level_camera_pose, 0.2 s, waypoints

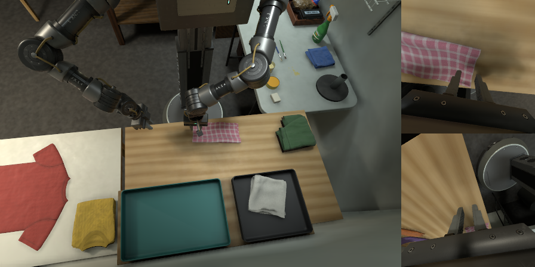R -202 951 435, 34 94 0, 1 0 100, 20. L 24 975 435, 4 100 1, -100 4 1, 32. Base. Camera 1831, 4 92 38, 100 -5 0
R450738359534594500501500600020 L506744359504600501400504501032 B500500500

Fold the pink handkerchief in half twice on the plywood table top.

R449738359534594499502500600020 L505744358504600500400504502032
